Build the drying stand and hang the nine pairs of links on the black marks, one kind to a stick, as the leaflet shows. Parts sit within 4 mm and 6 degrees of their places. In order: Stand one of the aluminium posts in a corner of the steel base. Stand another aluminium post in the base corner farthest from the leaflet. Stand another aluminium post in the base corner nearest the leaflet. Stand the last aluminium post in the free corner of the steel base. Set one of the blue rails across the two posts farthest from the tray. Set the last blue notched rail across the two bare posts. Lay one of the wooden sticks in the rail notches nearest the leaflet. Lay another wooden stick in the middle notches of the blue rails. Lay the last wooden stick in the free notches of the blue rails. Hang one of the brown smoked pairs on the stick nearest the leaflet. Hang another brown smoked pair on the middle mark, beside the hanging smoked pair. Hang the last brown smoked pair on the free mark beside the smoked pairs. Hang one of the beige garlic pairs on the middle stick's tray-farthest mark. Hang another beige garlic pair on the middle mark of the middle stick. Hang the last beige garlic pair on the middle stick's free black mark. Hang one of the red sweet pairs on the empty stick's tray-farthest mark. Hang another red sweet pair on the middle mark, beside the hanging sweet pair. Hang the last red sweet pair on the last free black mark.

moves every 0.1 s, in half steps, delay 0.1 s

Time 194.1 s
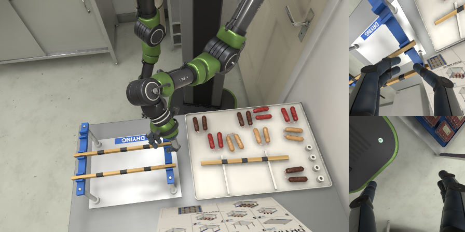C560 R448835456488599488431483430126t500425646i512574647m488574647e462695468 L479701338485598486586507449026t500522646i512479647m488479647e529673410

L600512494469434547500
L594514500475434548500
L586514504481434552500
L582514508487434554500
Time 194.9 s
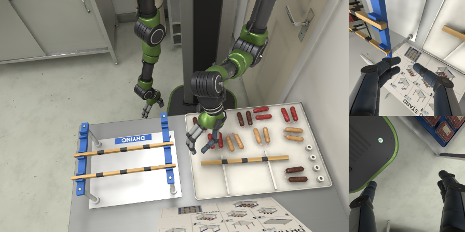C560 R448835456488599488431483430126t500425646i512574647m488574647e462695468 L508706338462572443581556516026t500522646i512479647m488479647e558691430

L560512523511436556500
L558512523515436556500
L556512525521434556500
L558512525523434554500
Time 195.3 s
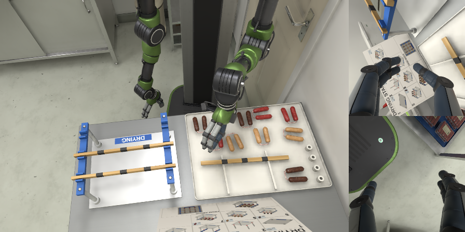C560 R448835456488599488431483430126t500425646i512574647m488574647e462695468 L518708341463564432546576546026t500522646i512479647m488479647e566694440

L558512525527434551500
L558512523531436547500
L554510517533436547500
L554510511535436545500
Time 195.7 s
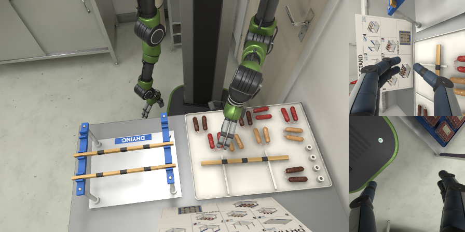C560 R448835456488599488431483430126t500425646i512574647m488574647e462695468 L528710345471565430500573568026t500522646i512479647m488479647e571694447

L554510505537434543500
L558512503541434539500
L562512503543434537500
L568514503543434533500
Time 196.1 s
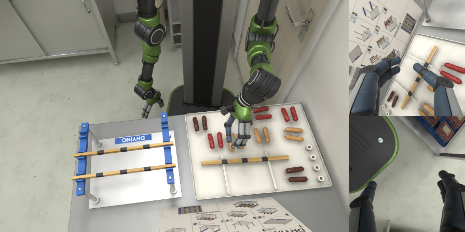C560 R448835456488599488431483430126t500425646i512574647m488574647e462695468 L538712346480574436455551573026t500522646i512479647m488479647e571694447

L574518503545432529500
L582520500544432525500
L590524502546430521500
L598528502546430517500
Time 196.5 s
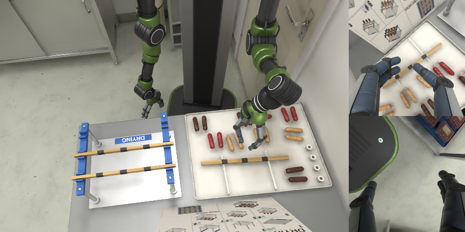C560 R448835456488599488431483430126t500425646i512574647m488574647e462695468 L551716346489587451421522557026t500522646i512479647m488479647e572694444

L608534502546428513500
L614538502544430509500
L616544502544434505500
L606548502540444501500
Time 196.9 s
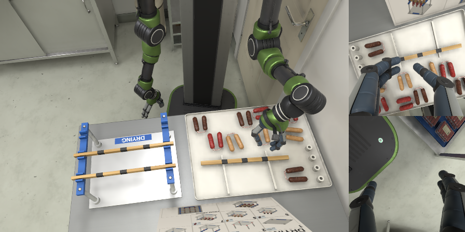C560 R448835456488599488431483430126t500425646i512574647m488574647e462695468 L567721347497596471404505528026t500522646i512479647m488479647e574694439

L592550502534456499500
L568548503528470497500
L544542503522480498500
L524532502514488500500
